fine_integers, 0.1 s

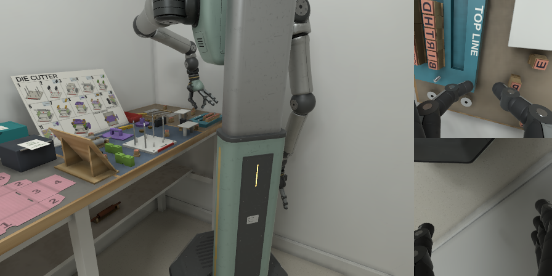R 151 -334 433, 1 -5 -100, 99 11 0, 126, tips 0 -75 145, 23 74 147, 0 74 147, -23 74 147. L 511 -2 884, -9 -16 -98, 68 71 -18, 25, tips 0 22 145, 23 -100 132, 0 -20 147, -23 -102 129. Base. Camera -863 419 1207, 89 -31 -34, -32 -95 2
15059,-33401,43345,20751,23069,-530,12610,0,-7538,14505,2303,7372,14670,0,7371,14671,-2303,7371,14671,51070,-219,88388,-11583,-28861,2868,2453,0,2176,14516,2303,-9979,13172,0,-2047,14671,-2303,-10193,12944,0,0,0

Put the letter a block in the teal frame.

15060,-33405,43324,20749,23072,-538,12610,0,-7528,14510,2303,7360,14675,0,7360,14675,-2303,7360,14675,56167,-398,88301,-11226,-29329,3040,2430,0,2147,14509,2303,-10343,12816,0,-2059,14665,-2303,-10233,12903,-14,1,0
